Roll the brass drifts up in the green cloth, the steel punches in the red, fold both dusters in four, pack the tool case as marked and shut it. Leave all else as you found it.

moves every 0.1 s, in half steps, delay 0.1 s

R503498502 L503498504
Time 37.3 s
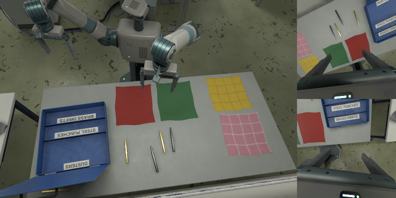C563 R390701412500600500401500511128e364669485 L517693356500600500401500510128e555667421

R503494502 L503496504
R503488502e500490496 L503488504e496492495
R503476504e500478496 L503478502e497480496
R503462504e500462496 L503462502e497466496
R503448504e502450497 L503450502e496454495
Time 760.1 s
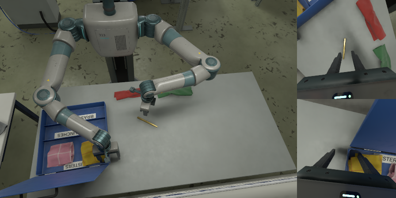C563 R454786289503598480402500482094e381707350 L506760355500600500522500597040e584692390

R496422539e482454499
R497426551
R493436565
R489448581
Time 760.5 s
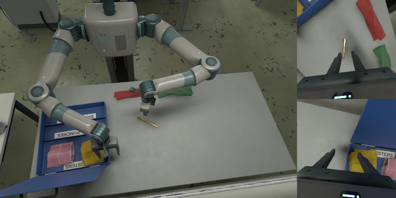C563 R454774295503598479402500482094e376700350 L506760355500600500523500597040e584692390

R486456591
R486462595
R485464597e463474509
R486464595e466478508
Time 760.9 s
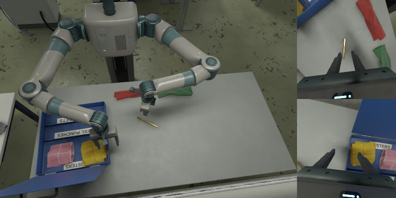C563 R452768308504598479402500482094e369696352 L506760355500600500523500597040e584692390

R488470583e476476507
R491474566e481484505
R494484543
hold
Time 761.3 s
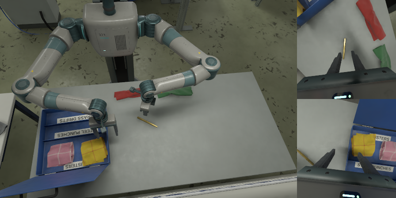C563 R451763320504598479402500482094e365693353 L506760356500600500523500597040e584692390

hold
hold
hold
hold
B499505500
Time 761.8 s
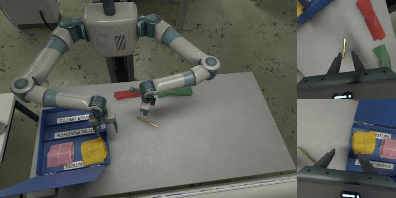C563 R451763322503598480402500482094e365692353 L506760355500600500523500597040e584692390

B497513500
B495524500
B494534500
B492543500
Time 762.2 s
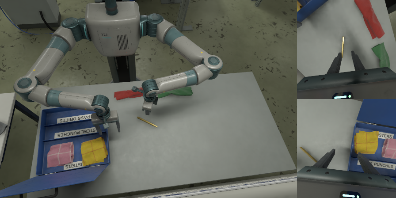C563 R458763324504598480402500482094e373692355 L513760358500600500523500597040e592692393

B490551500
B489558500
B488563500
B487567500
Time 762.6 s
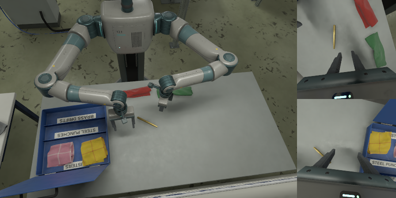C563 R481763331504598480402500482094e396692362 L536760365500600500523500597040e614692399

B486569501
B486571501
B487571500
B487570500
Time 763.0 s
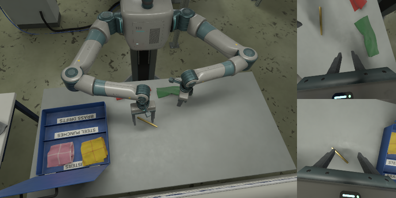C563 R510763340503598480402500482094e424692371 L565760374500600500522500597040e643692409

B487566500
B488562500
B489556500
B491549500
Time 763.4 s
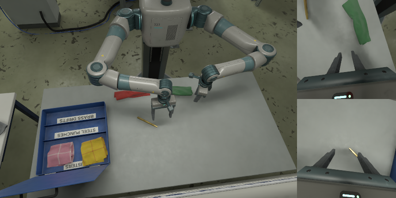C563 R535763348503598480402499482094e449692379 L591760382500600500522500597040e668692416

B492540501
B494532500
B495522500
B498512500
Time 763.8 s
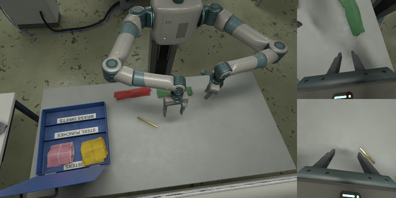C563 R549763353503598480402499482094e463692384 L604760386500600500522500597040e681692421

hold
hold
hold
hold
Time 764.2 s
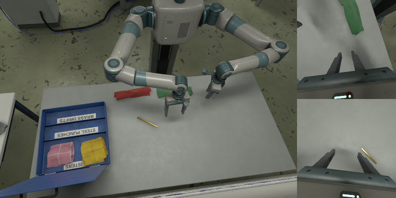C563 R549763352504598480402500482094e464692384 L604760386500600500522500597040e682692421

hold
R499500513500492500497 L497500510500498500500
R495504525500484500500 L488504514499496502500
R491508541502472501497 L478508522499494502500
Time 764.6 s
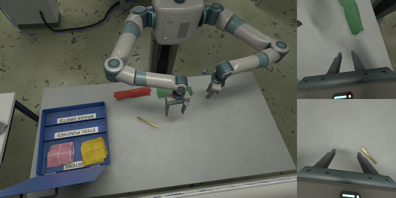C563 R549763354504598480402500479091e463692384 L605760387500600500522500598040e682692421

R490510554501462503492 L473512528501492503500
R490510563503456504500 L470514534501490503500
R490510568503454504495 L471514536501490503500
R489512569503454502500 L470514538500490504500
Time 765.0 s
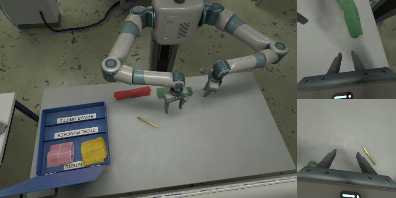C563 R548765362506598482409498460078e460694385 L600763391498600500517500599040e681694420

R491512570503452502496 L470514538500488504500
R491512570503452502500 L467514539500488504500
R489512569503452504495e478504506 L468514537501488503500
R489512569503452504500e485502506 L468516537501490503500
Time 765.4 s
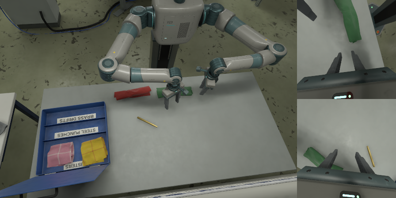C563 R547767372509598485421498438069e456695386 L596765397496600500511501599040e680696419

R489512569503452504496 L468516537501490503500
R489512569503452502500 L470516538501490503500
R489510569503452502495 L470514538500488504500
R489510569503452502500 L470514538500488504500
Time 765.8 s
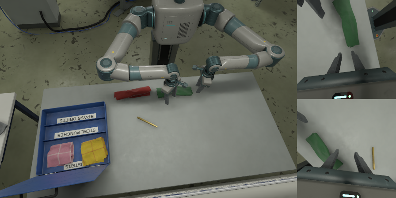C563 R545769382511599489440498420060e453695387 L591768402495600500506501600040e678698417

R488512571503452504496 L468514537500490504500
R488512571503454504500 L468516537501490503500
R488512571503454504495 L468516537501490503500
R489512569503452504500 L470516538501490503500
